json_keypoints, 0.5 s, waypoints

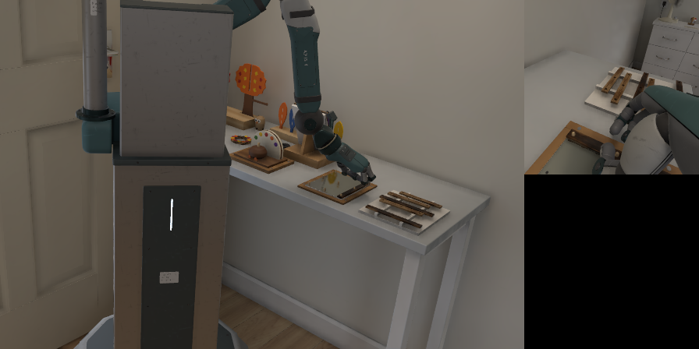R -5 -519 34, 39 -37 -84, -75 -66 -6, 6, tips 18 31 106, 18 62 107, 6 43 74. Base. Camera -1466 115 681, 90 -22 -39, -20 -98 9
{"arm": {"points": [-52.2, -474.1, 134.6, 4.8, -510.0, 34.4, -14.8, -527.5, 33.0], "thumb": [17.6, 31.4, 105.6], "index": [18.0, 62.1, 107.2], "middle": [6.2, 43.4, 73.8]}, "base": [0.0, 0.0, 0.000]}

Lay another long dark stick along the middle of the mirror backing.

{"arm": {"points": [-28.9, -473.3, 168.7, 26.7, -506.9, 66.9, 7.9, -526.6, 66.8], "thumb": [17.9, 31.0, 106.6], "index": [18.1, 63.1, 108.0], "middle": [6.0, 43.4, 74.7]}}
